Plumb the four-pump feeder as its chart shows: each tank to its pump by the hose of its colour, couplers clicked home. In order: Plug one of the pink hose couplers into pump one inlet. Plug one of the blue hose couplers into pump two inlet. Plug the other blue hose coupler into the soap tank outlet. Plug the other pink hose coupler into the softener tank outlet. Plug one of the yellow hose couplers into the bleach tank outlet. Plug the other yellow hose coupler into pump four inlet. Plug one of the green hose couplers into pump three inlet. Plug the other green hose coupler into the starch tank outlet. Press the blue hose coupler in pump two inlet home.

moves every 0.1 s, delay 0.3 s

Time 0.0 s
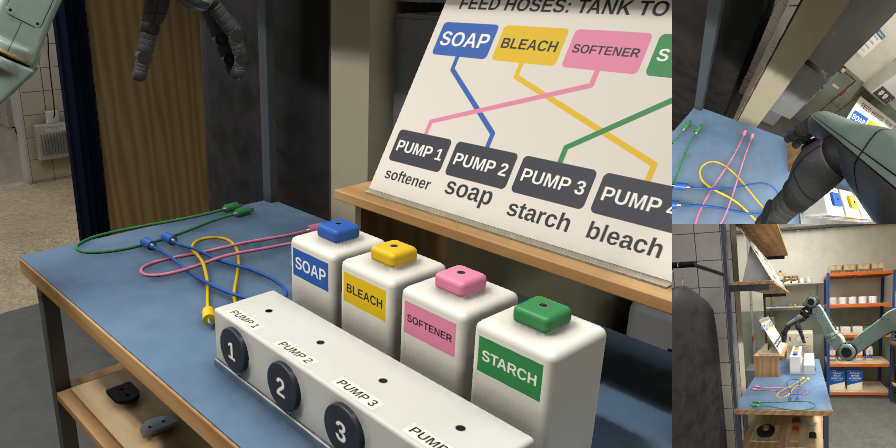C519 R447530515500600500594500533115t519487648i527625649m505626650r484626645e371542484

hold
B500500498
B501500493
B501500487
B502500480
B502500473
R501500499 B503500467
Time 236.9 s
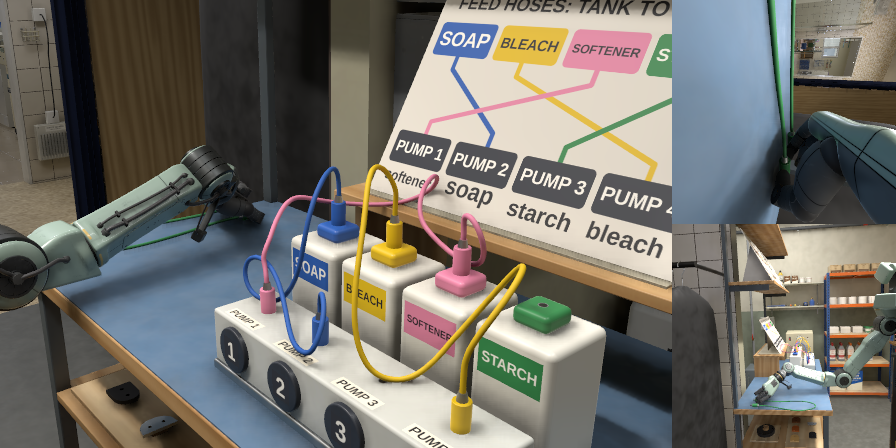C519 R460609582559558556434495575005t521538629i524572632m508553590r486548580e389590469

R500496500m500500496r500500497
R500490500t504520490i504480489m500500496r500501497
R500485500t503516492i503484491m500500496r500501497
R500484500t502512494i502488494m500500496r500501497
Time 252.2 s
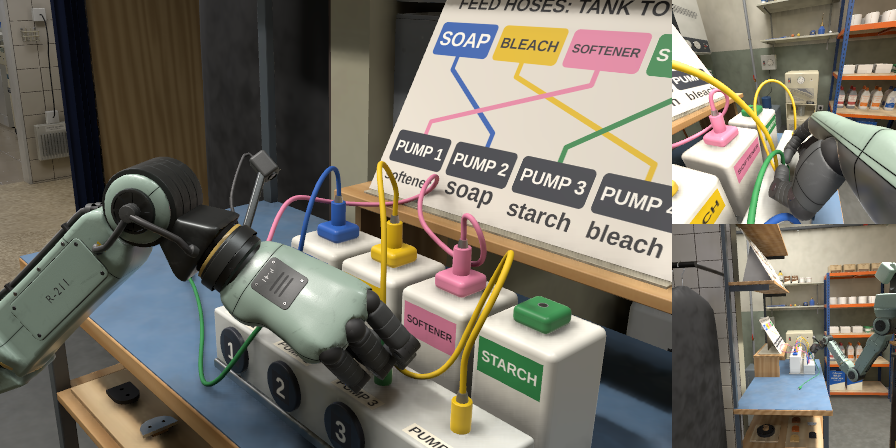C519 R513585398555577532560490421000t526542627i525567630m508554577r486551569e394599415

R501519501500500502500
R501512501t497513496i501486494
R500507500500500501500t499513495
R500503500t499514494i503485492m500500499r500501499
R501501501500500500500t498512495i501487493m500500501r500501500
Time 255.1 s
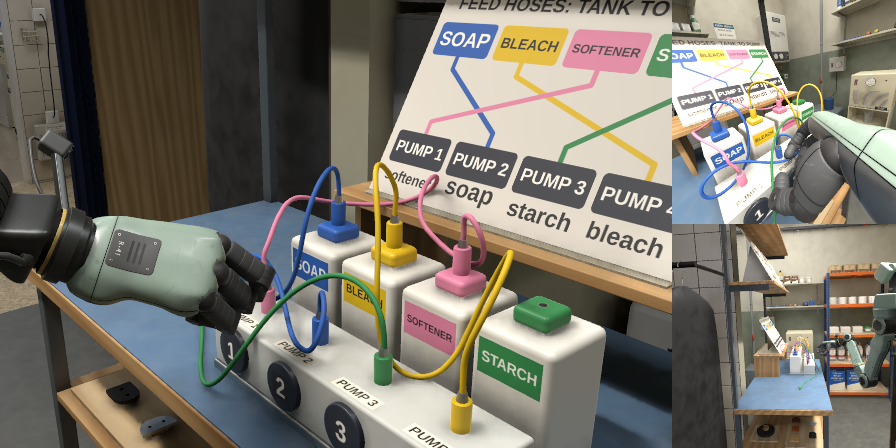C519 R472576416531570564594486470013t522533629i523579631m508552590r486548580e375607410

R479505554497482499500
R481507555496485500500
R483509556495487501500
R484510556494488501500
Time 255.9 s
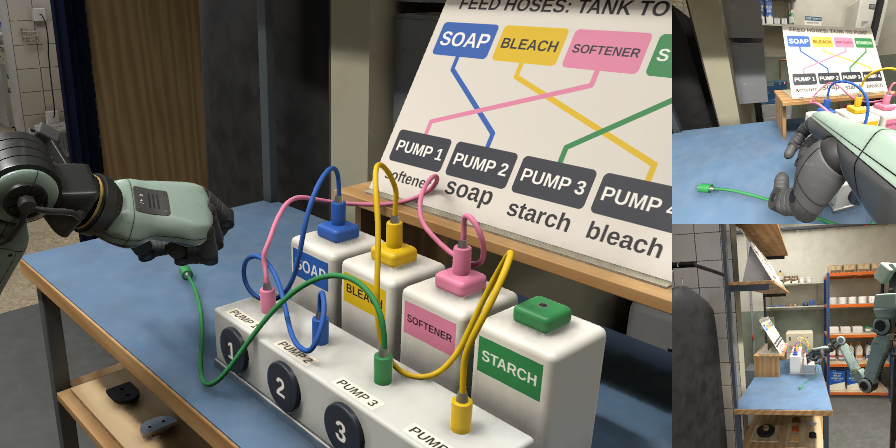C519 R454581460501577564597483518013t522533629i523579631m508552590r486548580e369609421

R491521553494494503500
R493522546496495503500
R495522537498497502500
R497520526499499501500
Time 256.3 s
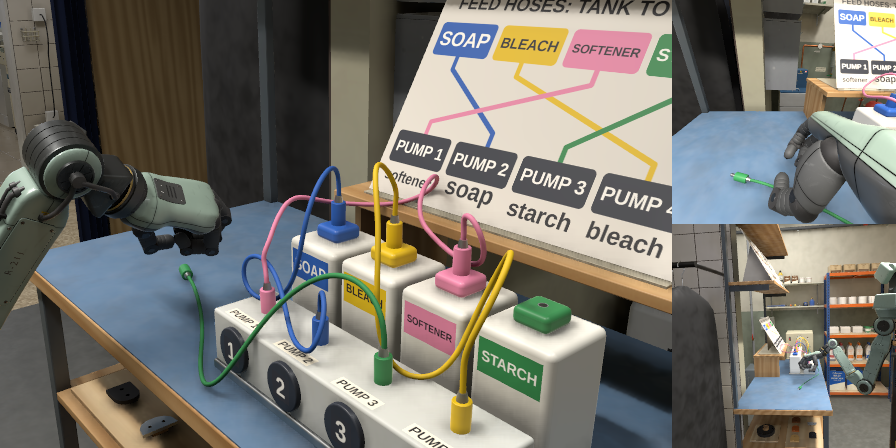C519 R448589487488583554594491534013t522533629i523579631m508552590r486548580e370609429

R498516516
R499511508
hold
hold
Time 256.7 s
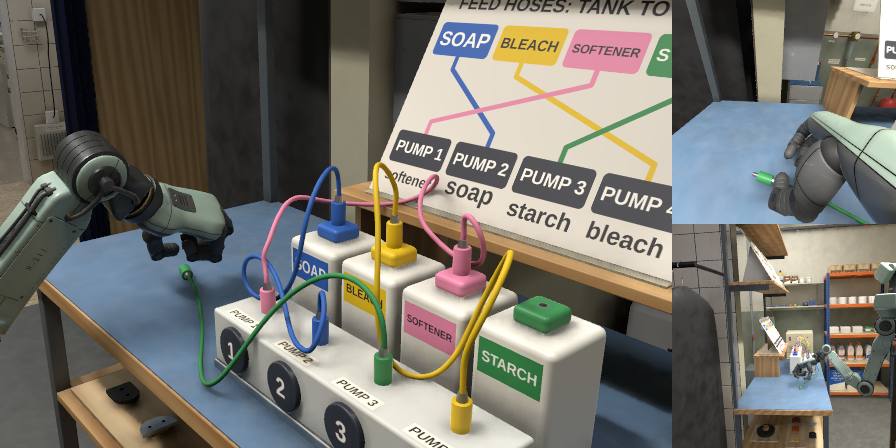C519 R445598501484585550592495538013t522533629i523579631m508552590r486548580e368609434

hold
R498501504
R496503507
R496506508
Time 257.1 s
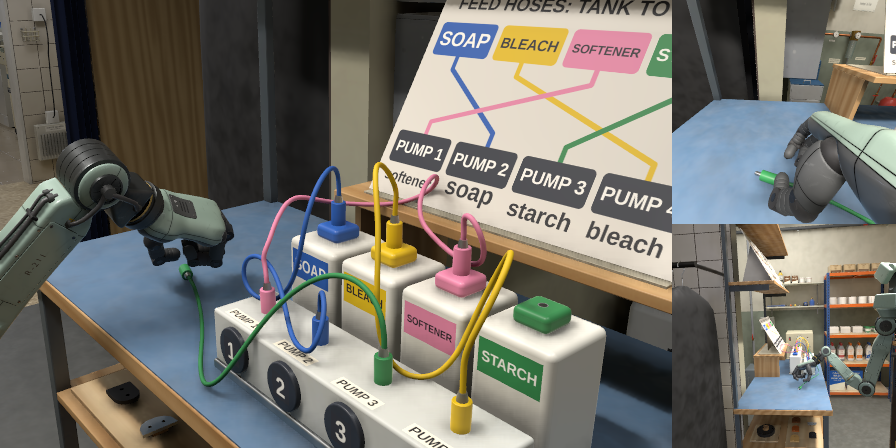C519 R445600502484585551593495537013t522533629i523579631m508552590r486548580e366610433

R496509508
R495512508
R495515508
R498515505501500499500
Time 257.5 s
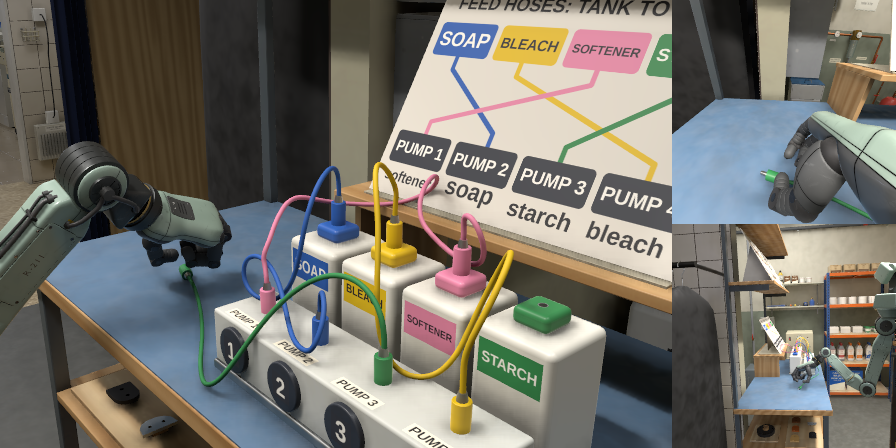C519 R444602505484585551593495537013t522533629i523579631m508552590r486548580e365610434

R499513501
R500511499
R500509500
R500506500
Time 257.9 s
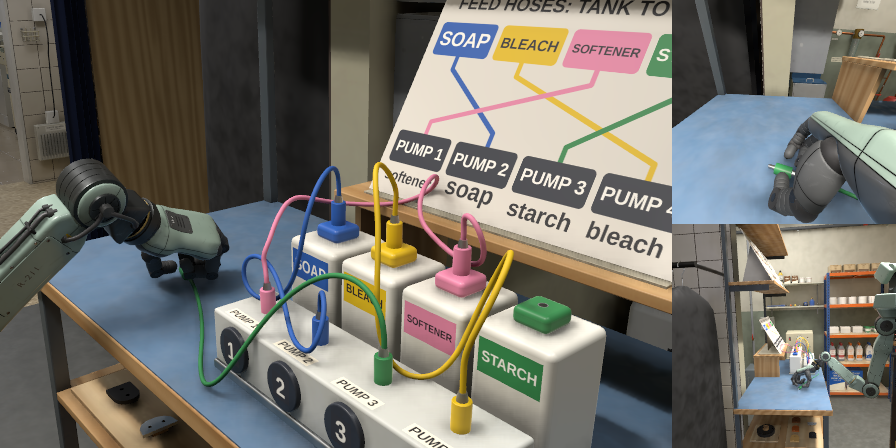C519 R442608508485585551592494538013t522533629i523579631m508552590r486548580e361611433

R500503500
hold
Rt499500500i500498500
Rt499504500i500495500
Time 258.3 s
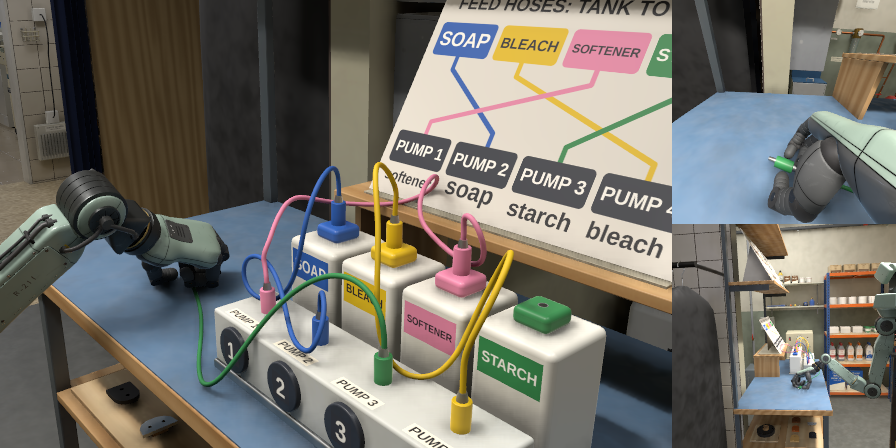C519 R442611508485584551593494537013t523534628i523579631m508552590r486548580e359611432

hold
Ri500495500
Rt499502501i500495500
Ri500495500
Rt499502501i500499500
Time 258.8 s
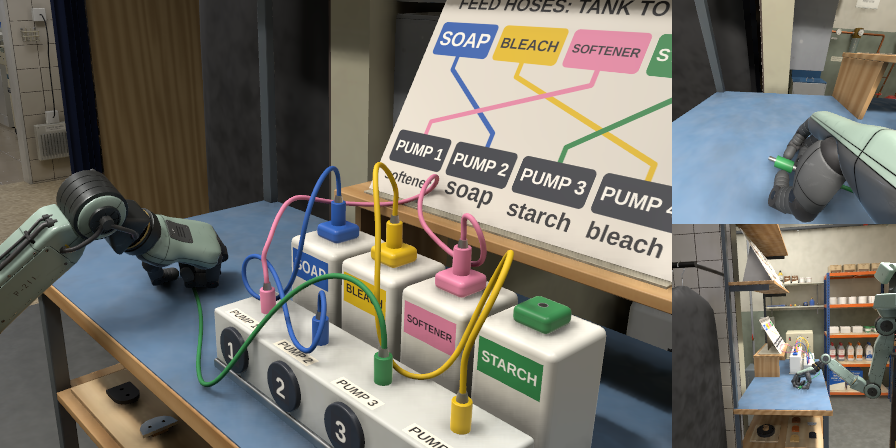C519 R443611508485585551593494537008t523536628i524576631m508552590r486548580e359611432

Rt500506497i502492496m500500498r500500498
Rt501515493i503484491m500499496r500500496
Rt502521489i505478487
R500501500m500500496r500500496
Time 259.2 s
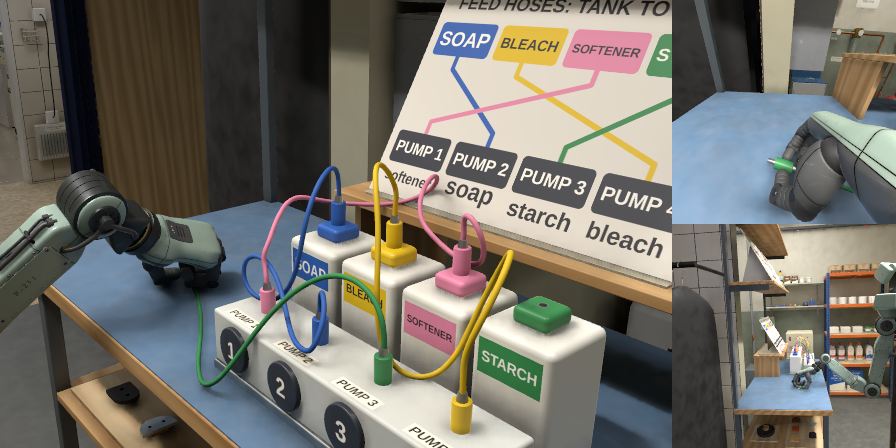C519 R443611508485585551593494537005t523538629i524572631m508552590r486548580e359611432

R500498500m500500496r500500497
R500494500t502521490m500500496r500500497
R500489500t502517492i504483491m500500496r500501497
R500486500t501513494i503486493m500500496r500501497
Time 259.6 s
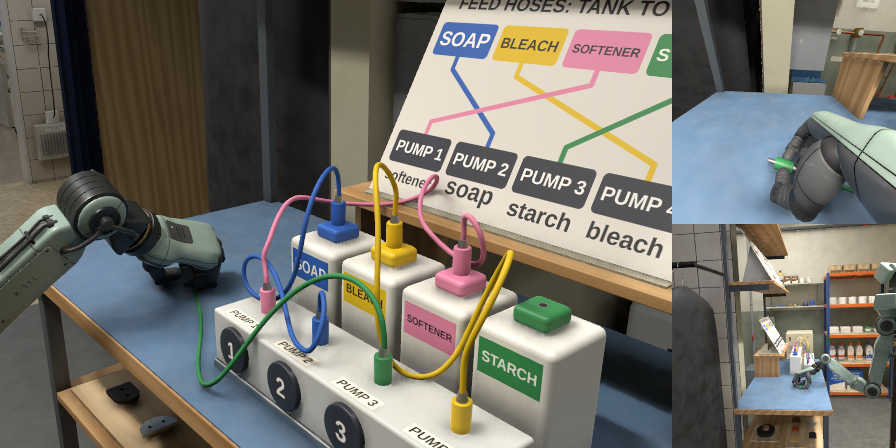C519 R443611508485585551593494537002t523540628i524570630m508551586r486548576e359611432

R500485500t501509496i502490495m500500496r500501497
R500486500m500500496r500501497
R500492500m500501497r500501497
hold
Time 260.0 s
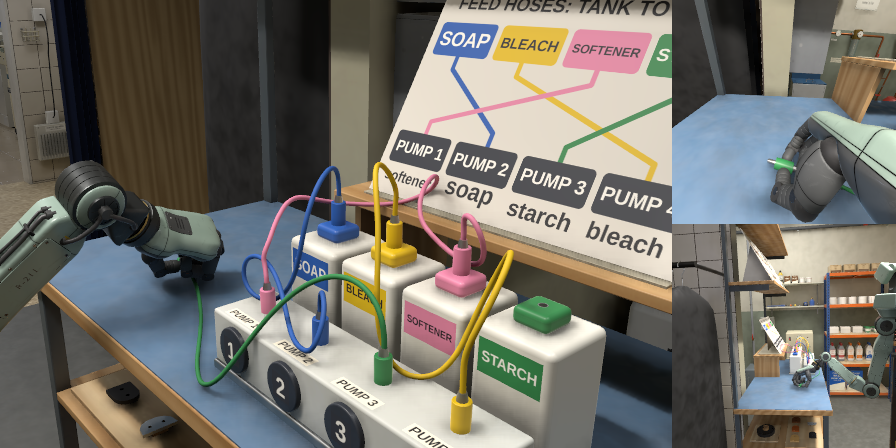C519 R442608508485585551593494537002t522540628i524570630m508552581r486549572e360611432

Rm500502499r500502498
hold
R500498500
R500491497
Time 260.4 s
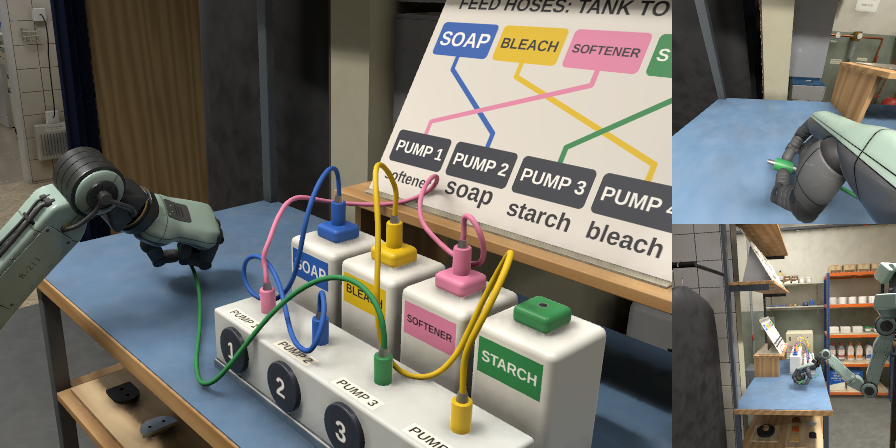C519 R442603508485585551593494537003t522539628i524570631m508552576r486550568e363610433

R501482492500499499500
R503473481500496495500
R505469469501493492500
R507467460501492491500t501511495i502489494
R508468454501492490500t502513494i503487493
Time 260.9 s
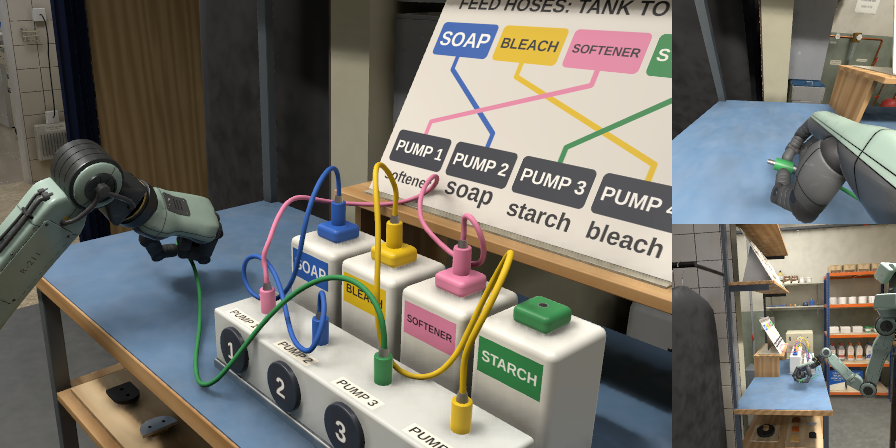C519 R443599506485585551592493538004t522539628i524570631m508554576r486552567e365610434

R510470451501491489500t502516493i503485492
R511472451501491488500t502518491i503483490
R512473450500492488500t503520490i503481489
R513474449500492488500t503521488i503479487
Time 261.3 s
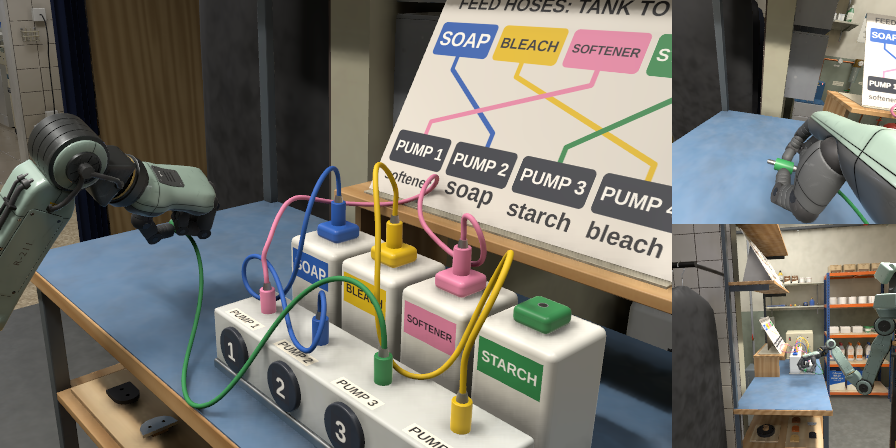C519 R446585489492586551586480547004t522539628i525570630m508554576r486552567e371609430

R514475449501492488500
R515476450500493488500i504480488
R516477450500493487500t504521489
R517478450500493486500
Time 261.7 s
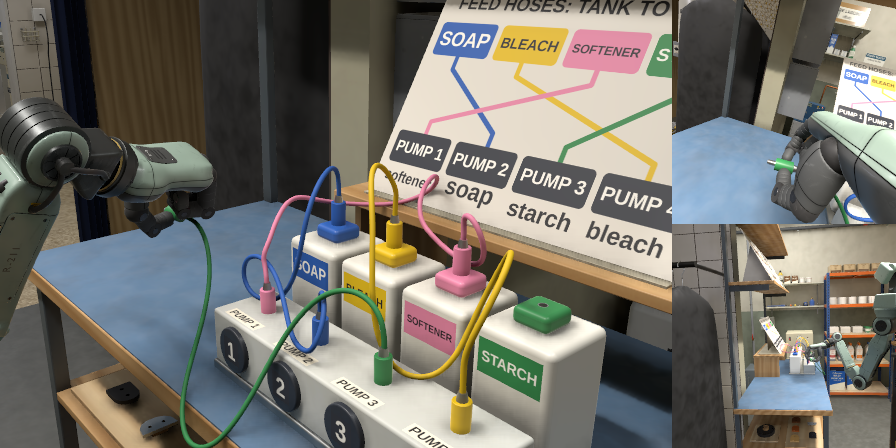C519 R451573467502586552574464557003t522540628i525569630m508554576r486552567e380606422

R519478449499494486500
R520478450499495486500
R522479451498495485500
R523480453497495484500
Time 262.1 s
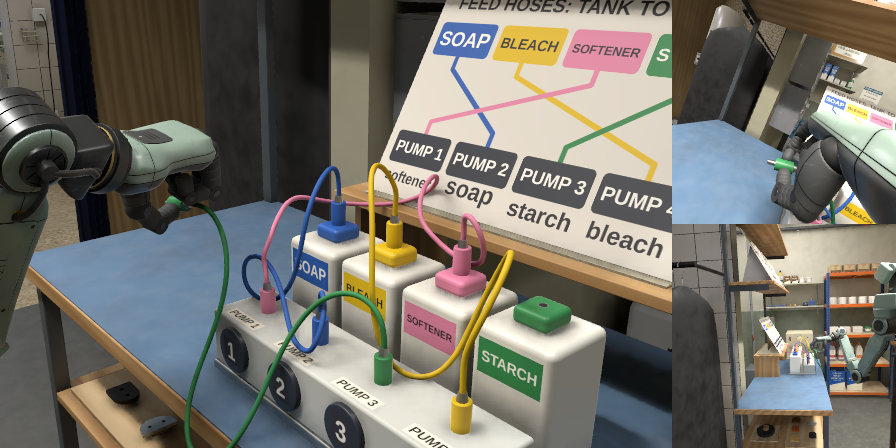C519 R458562445514584553559450564003t522540628i525569630m508554576r486552567e389601409

R525480454497496484500
R526481454496497484500
R528482456495498484500
R531483458494499483500
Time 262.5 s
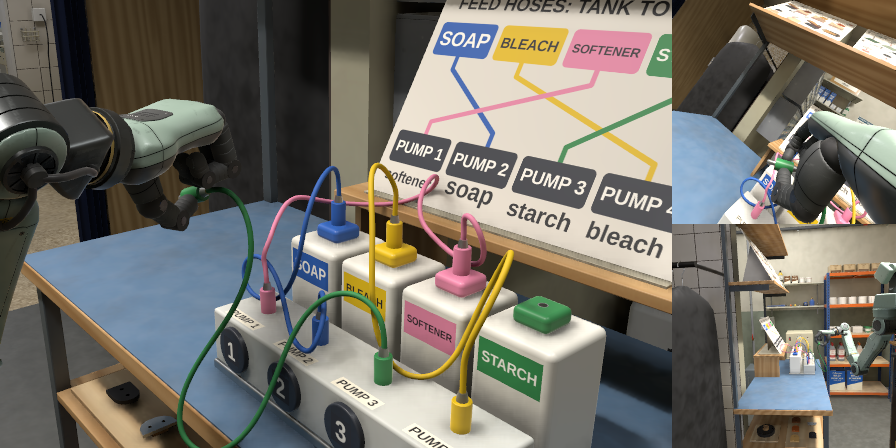C519 R467554426527581553543441569003t522540628i525569630m508554576r486552567e397593395

R535484460492500483500
R538485463490501483500
R541487467488502482500
R544490471487502482500
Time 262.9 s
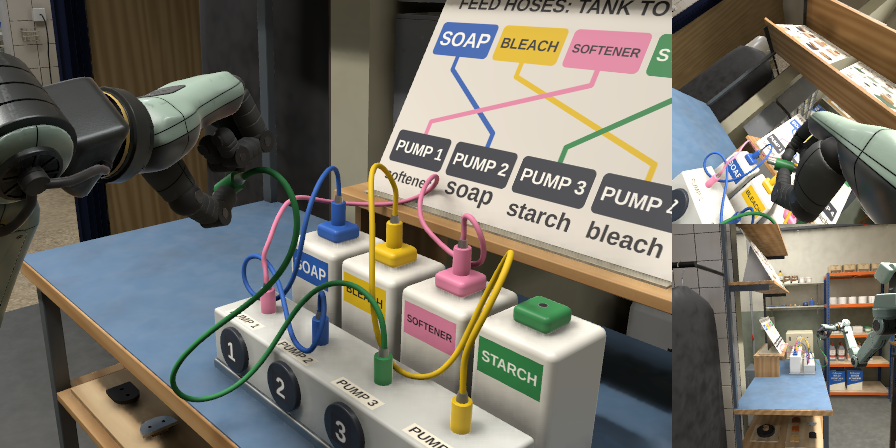C519 R481544403546574549521437575003t522540628i525569630m508554576r486552567e404582383

R548493478484503482500
R552497486482504483500
R554502495480505484500
R555508503479505485500
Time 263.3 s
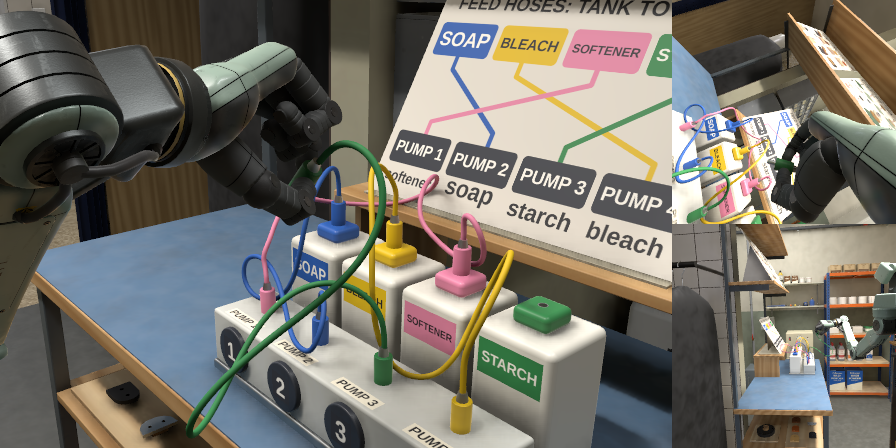C519 R500538387565566537506447584003t522540628i525569630m508554576r486552567e412570376

R554514511480504486500
R550519518482503488500
R545526523486503491500
R538531525490503494500
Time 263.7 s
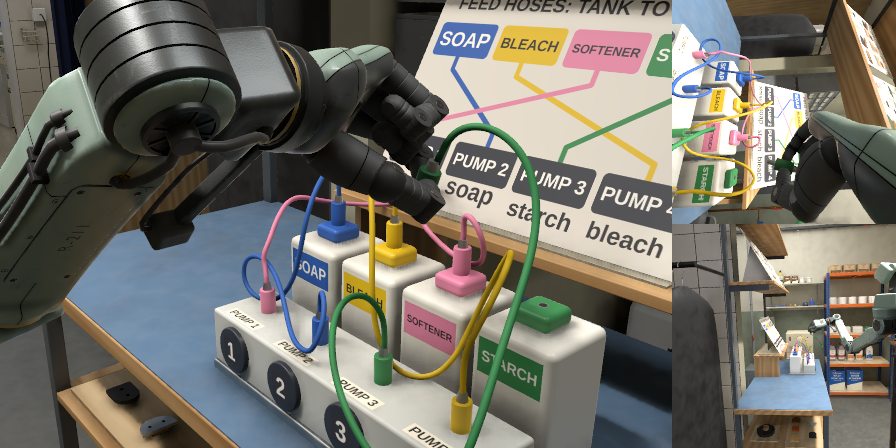C519 R524539383581556516500472596003t522540628i525569630m508554576r486552567e421560379

R528532521494502497500
R517530516
R508524509
R503518504
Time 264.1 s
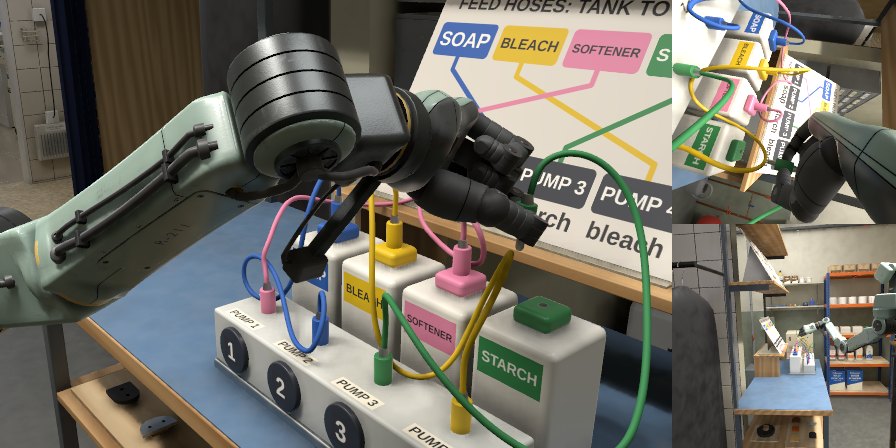C519 R545549390588547502501493600003t522540628i525569630m508554576r486552567e427559389

R501509503t504520490i504481489
R500503502t502517492i503484491m500501499
Rt502512495i503487494m500501498r500501499
Rt502513495m500500499r500500499
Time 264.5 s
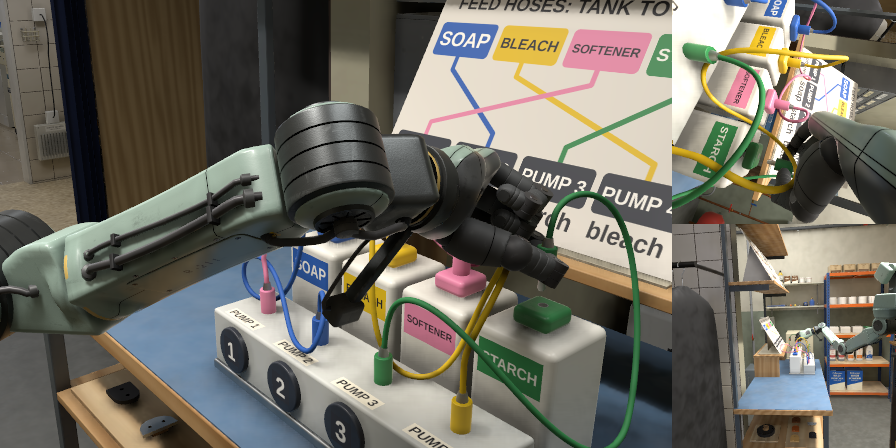C519 R550559394589546501502495600003t522540628i525569630m508554576r486552567e427561392

Rt502511496i500489495
Rm500499501r500499501
hold
Rt503512495i502488494
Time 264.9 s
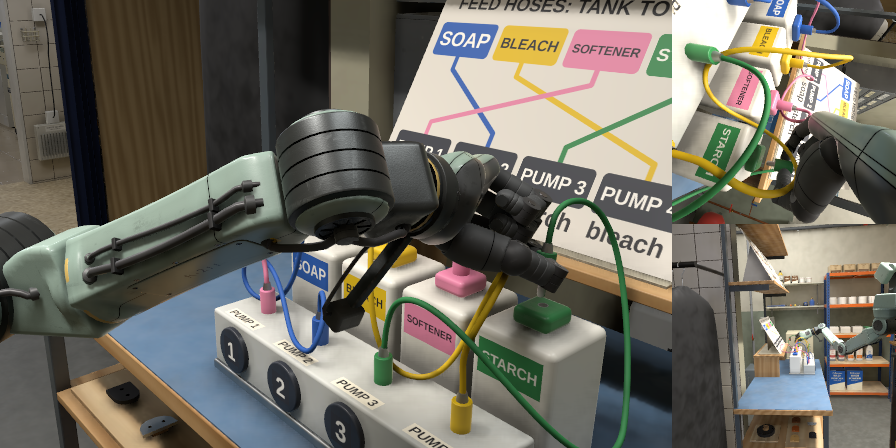C519 R550560395589546501502495600003t521539629i527569631m508555574r486553566e427562392

hold
Rt503514494i503486493
Rt503516492i503484491
Rt504519491i503482490m500500501
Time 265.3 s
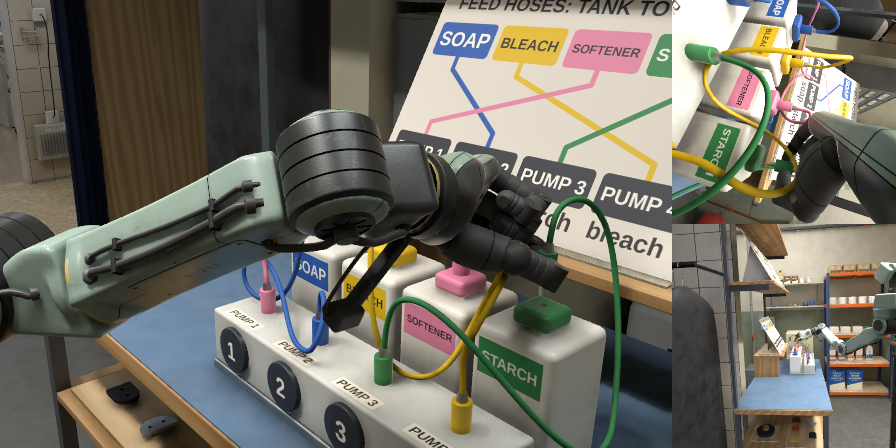C519 R550560395589546501502495600003t521539629i524569631m508554575r486552567e427562393

Rt504518491
Rt503514494i502487493m500501499r500501499
Ri503487493m500500499
Rt503517492i503485491
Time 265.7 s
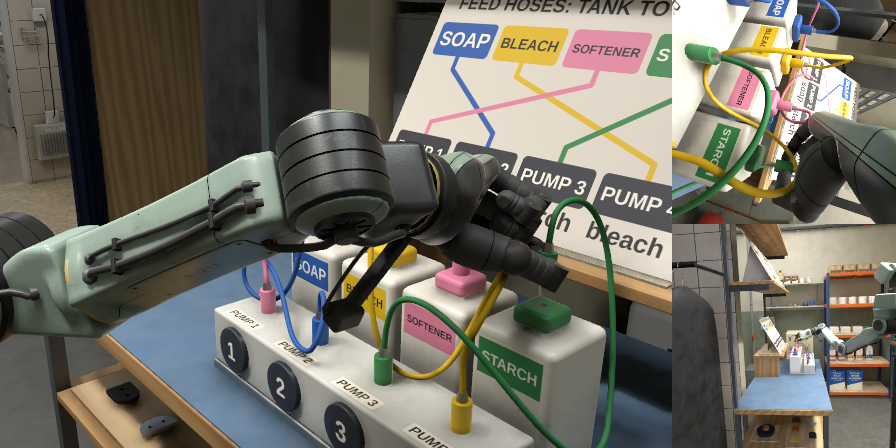C519 R550560395589546501502495600003t520539629i524569631m508554575r486552567e427562393

Rt504519491i504483490m500500501r500499501
Rt504521489i502481488
Rt504517492i502484491
Rt504513495i503488494m500500499r500501499
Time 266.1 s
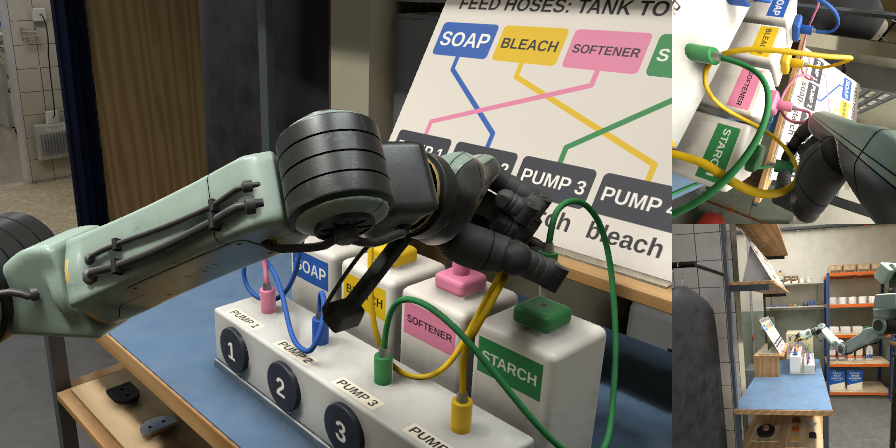C519 R550560395589546501502495600003t520539629i525569631m508554575r486553566e427562393

Ri502488494
Rt504514494i503487493
Rt504517492i502484491m500500501r500499501
Rt503515493i502486492m500500501
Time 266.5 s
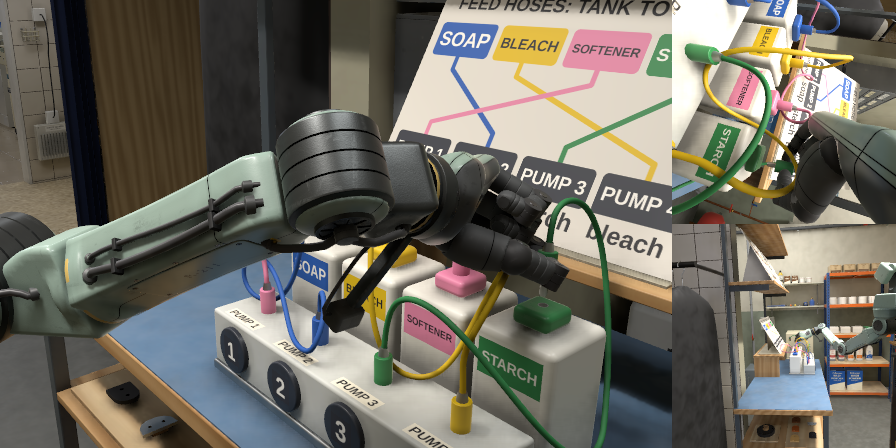C519 R550560395589546501502495600003t520539629i524569631m508554575r486552567e427562393

hold
Rt503512495i501489494
Rt504514494i503488493
Rt504513494i503489494
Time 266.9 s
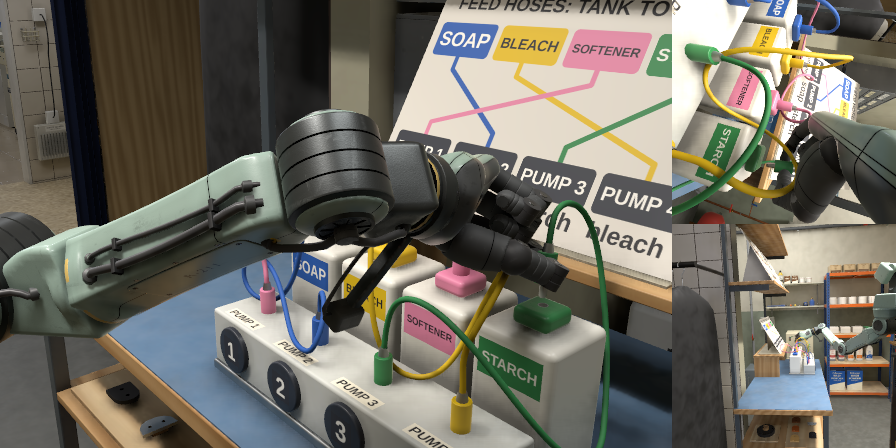C519 R550560395589546501502495600003t520539629i525568631m508554575r486552567e427562393

Rt504514494i502488493
hold
Rt503513495i500489494
hold
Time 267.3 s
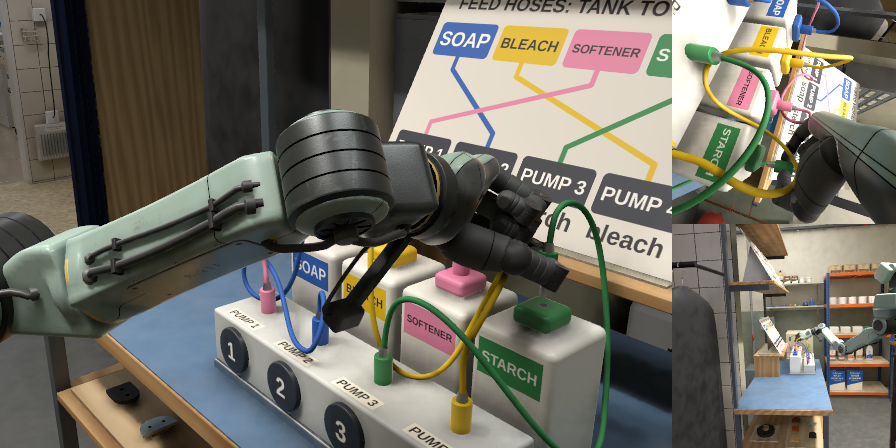C519 R550560395589546501502495600003t520539629i526568631m508554575r486552567e427562393

Rt504515493i503486493
Rt504517491i503484491
Rt504520490i503483489
Rt504519491i501483490
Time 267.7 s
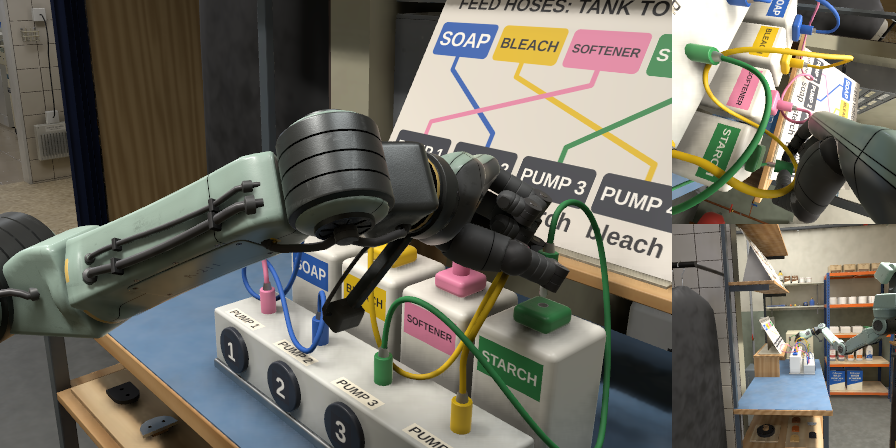C519 R550560395589546501502495600004t520539629i524569631m508554575r486552567e427562393

Rt504515494i499487493m500500499r500501499
Rt504512495i499489495
Ri500489494
Rm500500501
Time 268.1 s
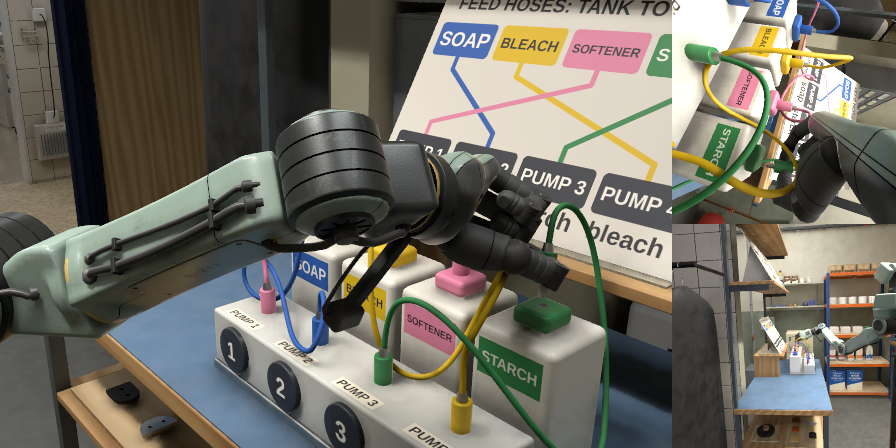C519 R550560395589546501502495600003t519539629i528568631m508554575r486552567e427562393

hold
hold
Rt504515493i503486492r500499501
Rt504518492i503484491
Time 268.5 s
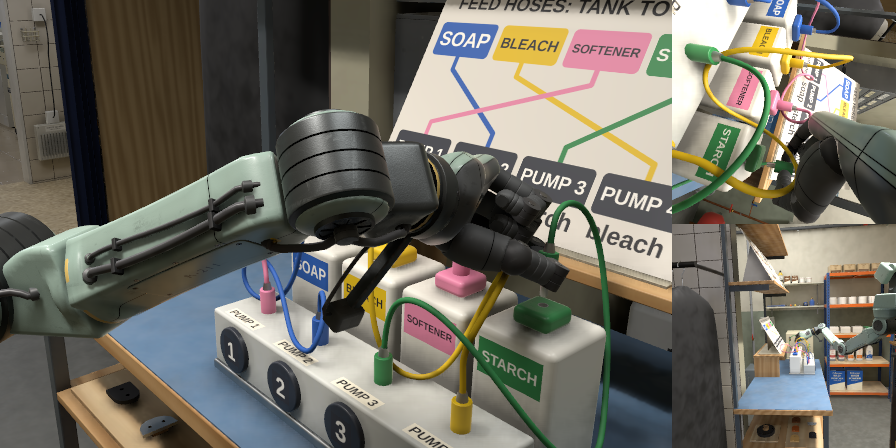C519 R550560395589546501502495600004t520539629i524568631m508554575r486553566e427562393

R500500500502500499500t504521490i503482489
R500502501505500497500t504521489i502481488
R500504501507500495500t504517492i500485491m500500499r500501499
R500505501508500494500t505514494i501487493
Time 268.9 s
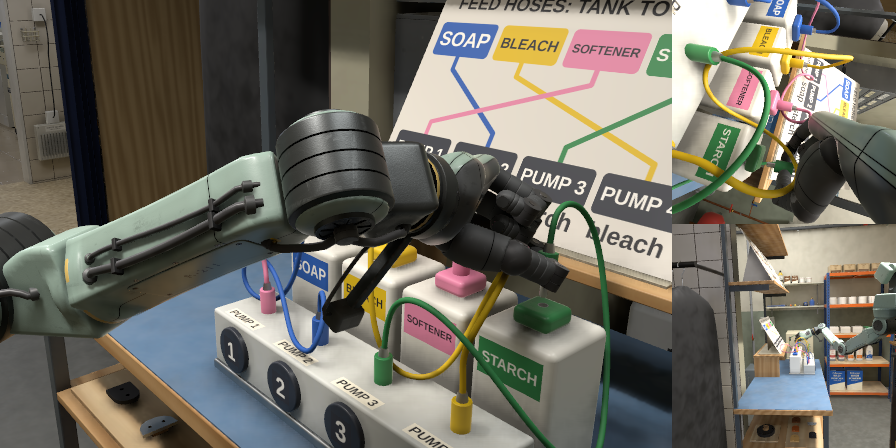C519 R550560395589546501502495600003t520539629i526568631m508554576r486552567e427562393

R501504501507500495500t505517492i502485491
R500505501504500497500t506519491i503483490
R500507501t505521489i499481488m500500501r500499501
R500508500t506523487i498480487
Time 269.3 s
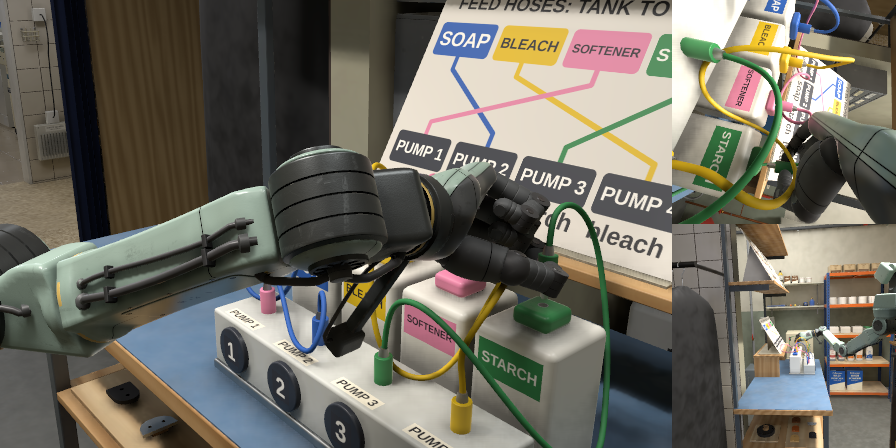C519 R550561395591540505501486599003t519539629i525568631m508554575r486552567e424565392

R500507500t507525486i504478485
R500507499
R500509499501501500500
R500511498502501500500
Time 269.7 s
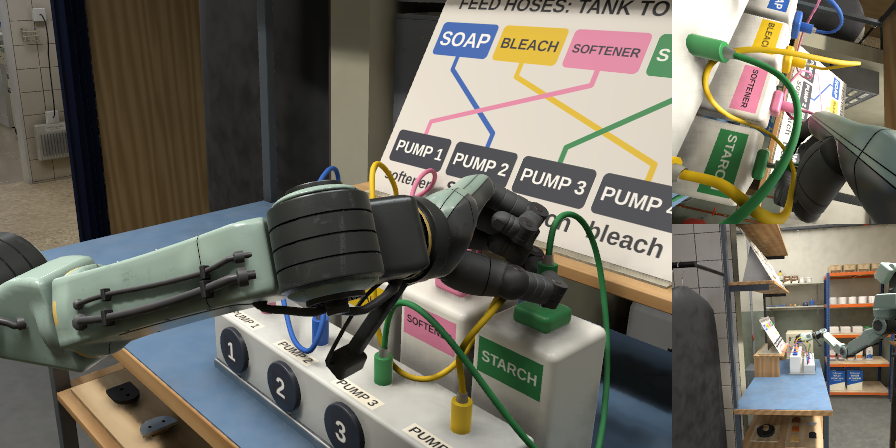C519 R551563396592538506501482598003t518539629i525568631m508554575r486552567e423566392

R500513497502500500500
R501513497
R501514497501500501500
R501515497502500501500
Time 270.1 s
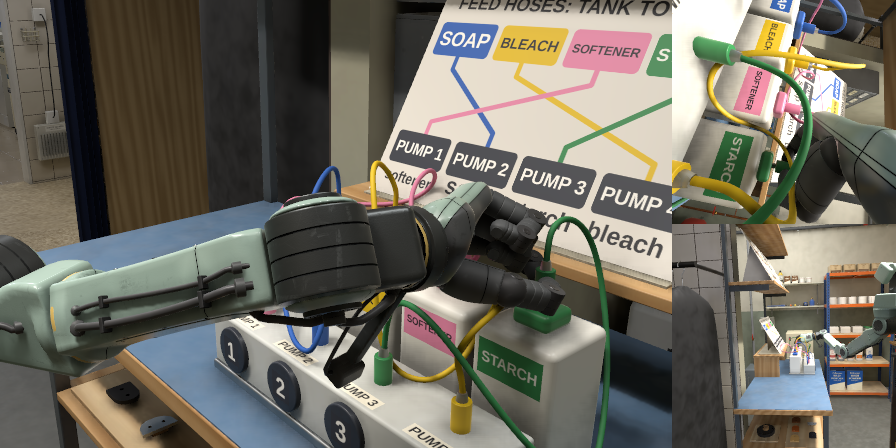C519 R550565396593537506501481598002t518540629i524568631m508554576r486552567e423567393

R501516497
R501517497
R501514497501501501500
hold
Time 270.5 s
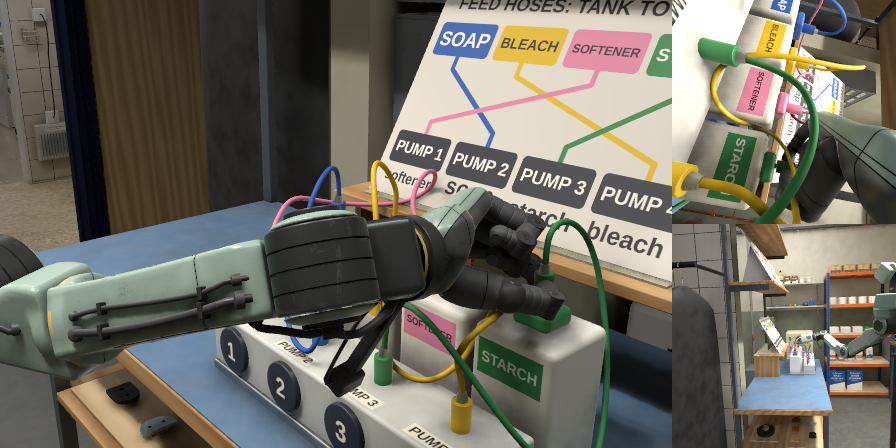C519 R550565396593537508501479598002t517540629i524569631m508554576r486552567e423567392

R501514498500500501500
hold
hold
R501510498
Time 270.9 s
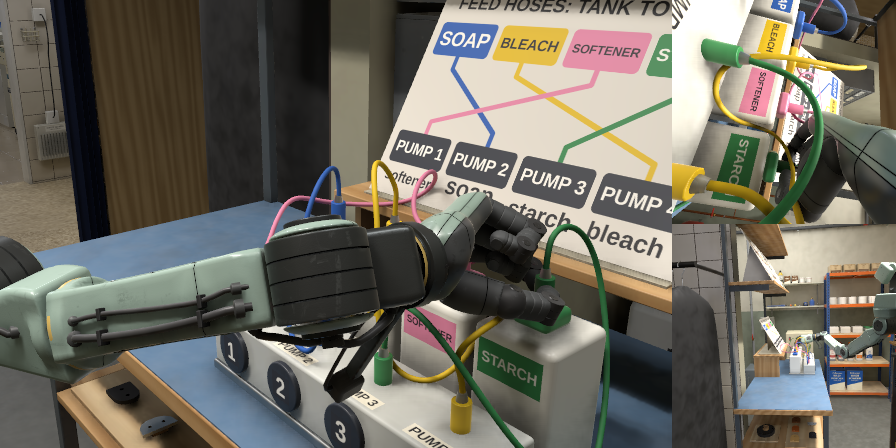C519 R550566396593537507501478597002t517540629i524569631m508554576r486552567e422568392

R501506500500500500500
R500503500
R500502500t507523487i505478486
R500501500t506517491i503485490m500499503r500499503
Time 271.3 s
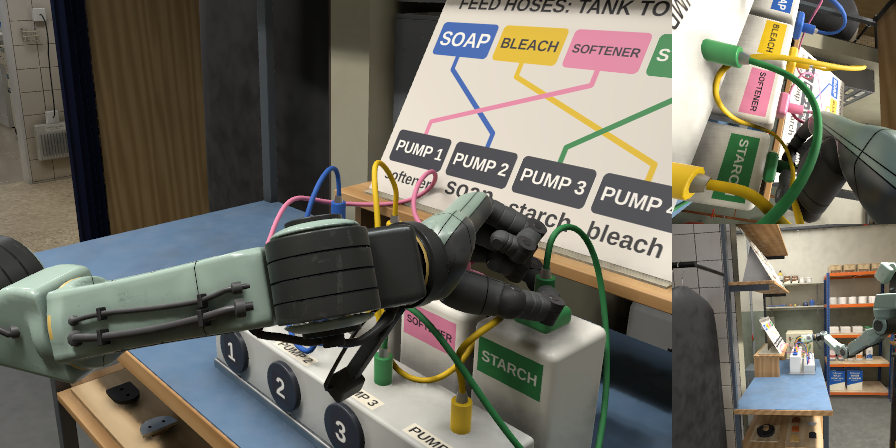C519 R550566396592537508501478597002t517540629i524569631m508554576r486552567e423567392

Rt505504498i501499497m500498509r500499506
Rt504495499i499510499m500500509r501496509
Rt502493500i495511500m500499509r500497508
Rt502492500i497510500m500500506r500499506
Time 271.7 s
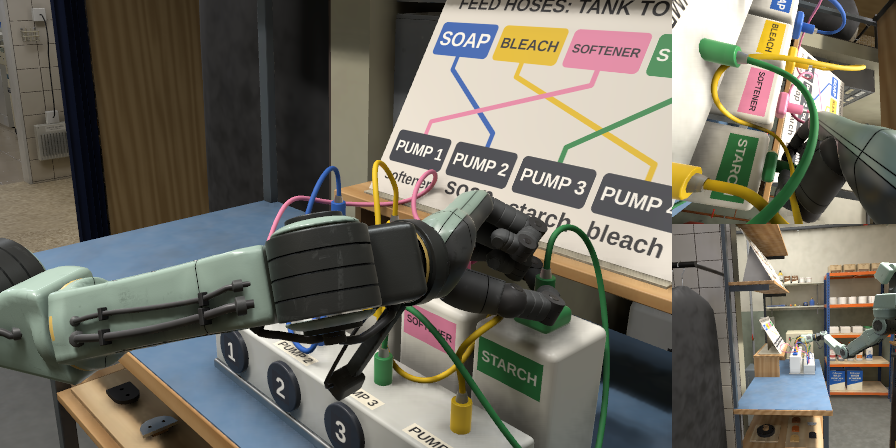C519 R550566396592537508501478598002t519540629i526568631m508554576r486551568e422568392

Rt501494501i496507500
R499500500r500501502
R498500499r500500501
R494498498i498500500
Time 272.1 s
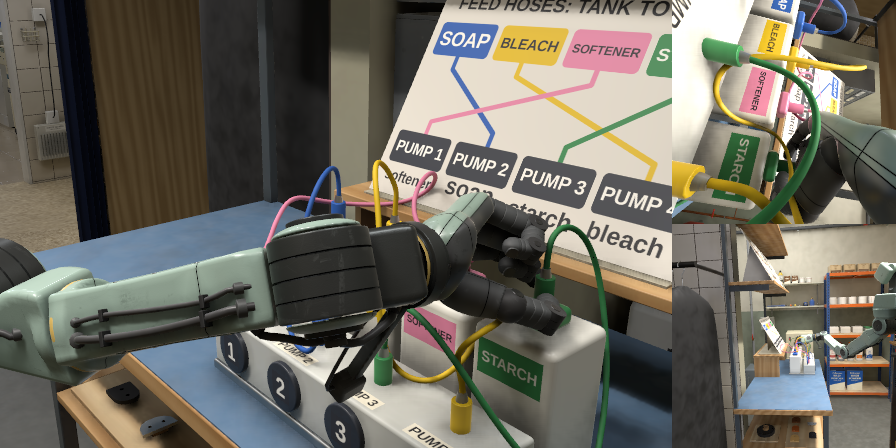C519 R550566396592537508501478598013t522534628i524579630m508552588r487548578e422568392

R490495497t502500500
R487486496i498498500
R486478495t501501500i499498500
R485472492t501502500
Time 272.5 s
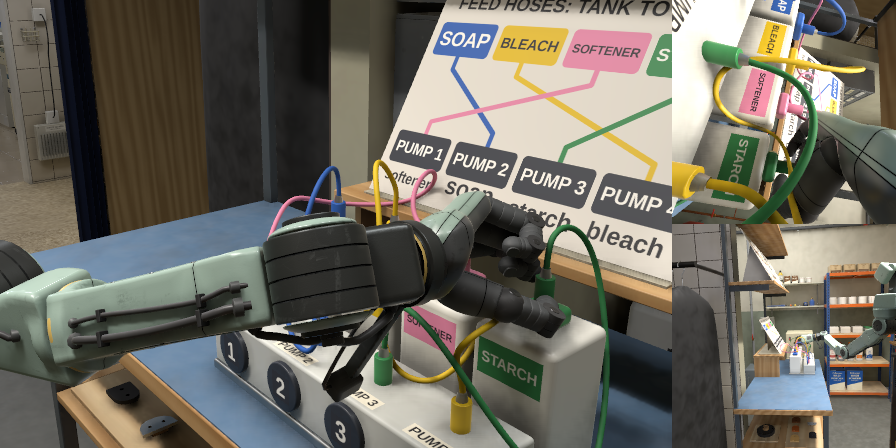C519 R549566395592537508501478598018t522531629i523583630m508553589r487548580e422569392

R484471488t499501500i499499500
R484479487t499504500i500496500
R482489489501499500500
R473495487501498501500t500502499i501497499
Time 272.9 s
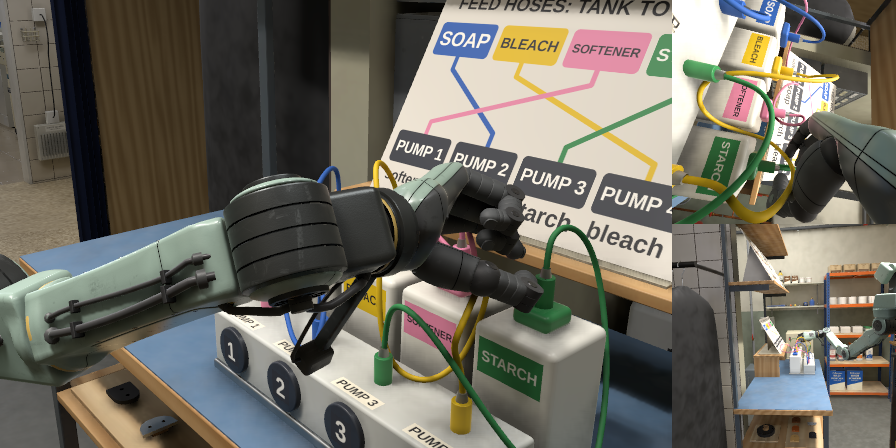C519 R543557393593537507501478598016t523532629i523581631m508553589r487548580e420570390

R463497485501497502500t501508496i502492496m500500497r500500497
R455503487502496503500t499500500i500499500m500500501r501500500
R452510493502495504500t500501500i500498500m499500500r500501500
R454517502501494504500t499497502i499504502m500500502r500500502
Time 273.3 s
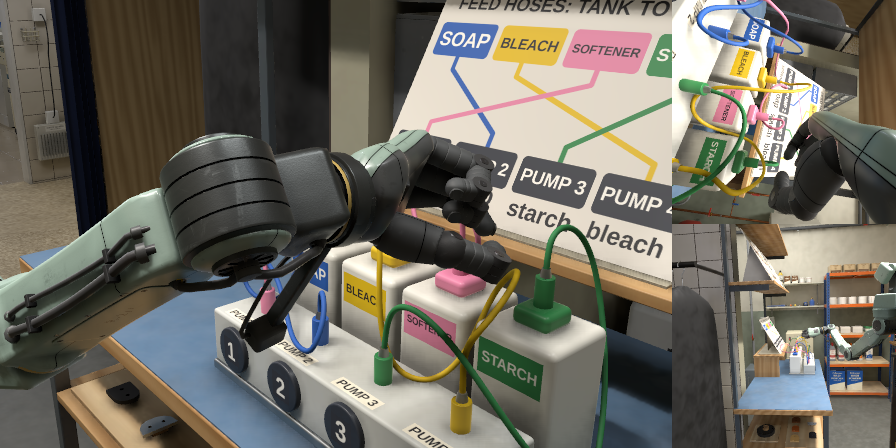C519 R534551387592538509500477597010t523535629i523577630m508553589r487548580e416572387

R456523512499494504500
R461526521497494503500
R466527528495495503500
R472528535493497502500
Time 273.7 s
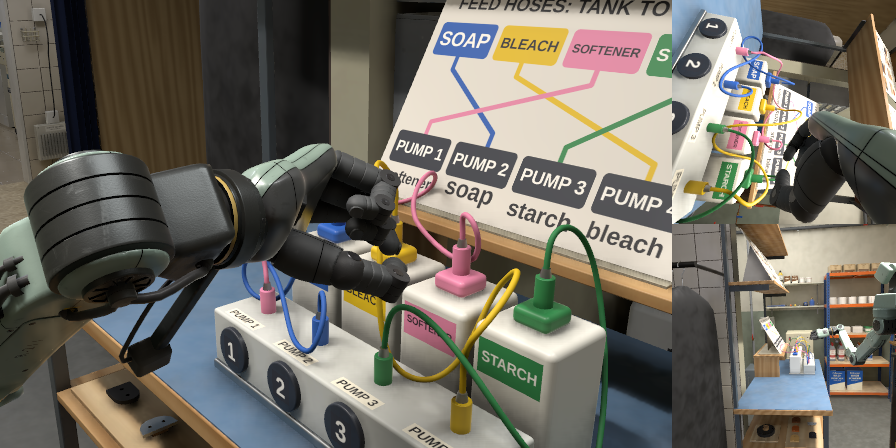C519 R513555385590542515495475597007t522537628i524574630m508553589r487549579e406581384

R478528540491497501500
R486527543490498501500
R495526542490499501500
R505522535492499501500
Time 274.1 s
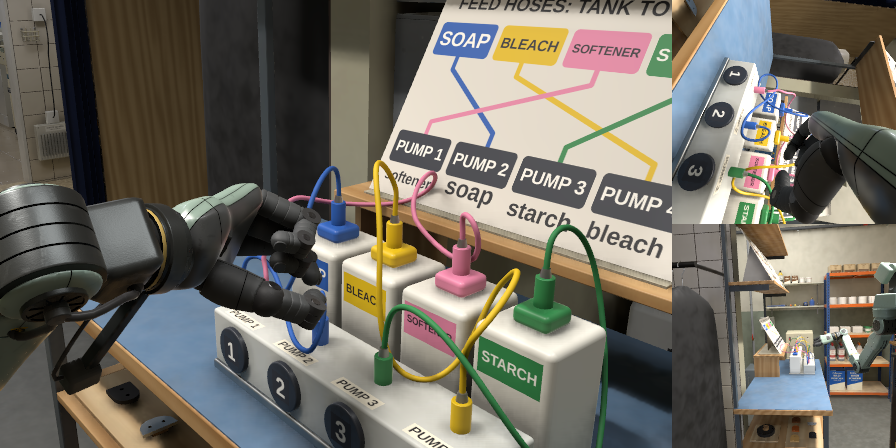C519 R498567396587546517490483598009t522536629i524577630m508553590r487548580e395593393

R512517526495499501500
R514511515497500500500
R512506507
R507502502
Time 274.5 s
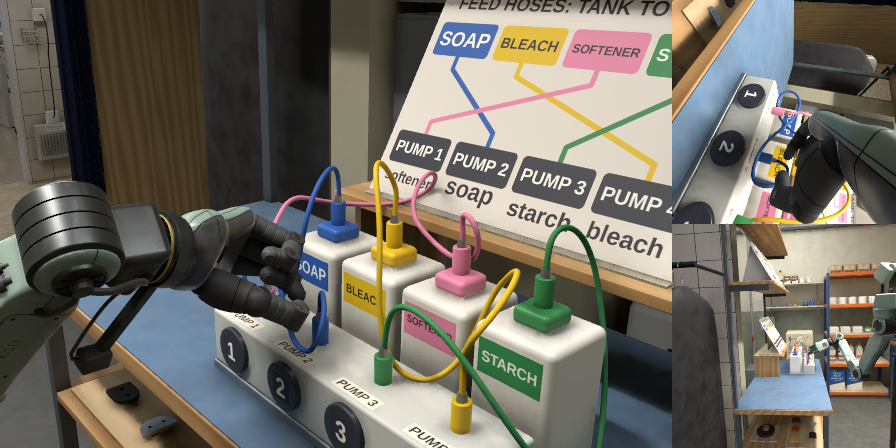C519 R495578414586549511489497599009t522536629i524577630m508553590r487548580e390599404

R502500500
hold
hold
R500501499500499501500t500502500i500499500
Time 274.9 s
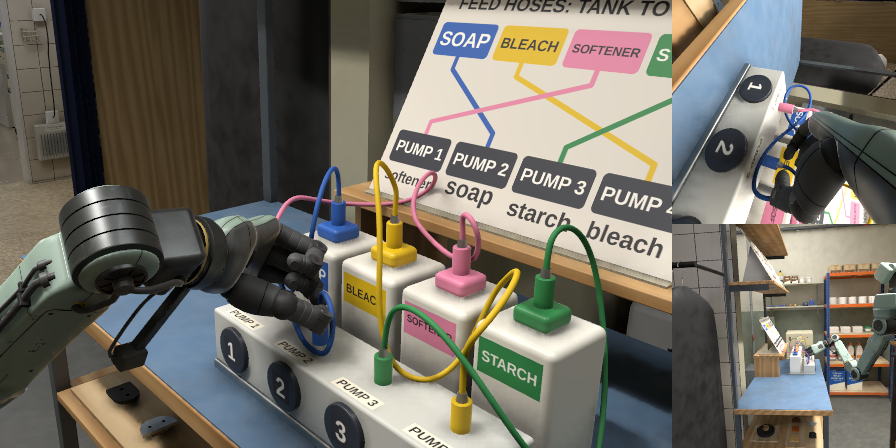C519 R500581418586550510489500599009t522536629i524577630m508553590r487548580e392599407

R500502498t500505500i500495500
R500502498
Ri500495500
R500501500i500495500
